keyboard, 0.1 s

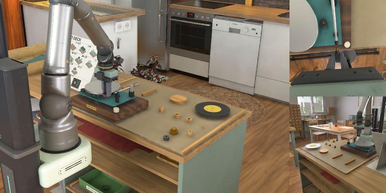R -172 645 1592, 0 100 0, 76 0 -65, 15. Base. Camera 784, 0 38 92, 100 -1 0

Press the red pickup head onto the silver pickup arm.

> f5 w1 x8
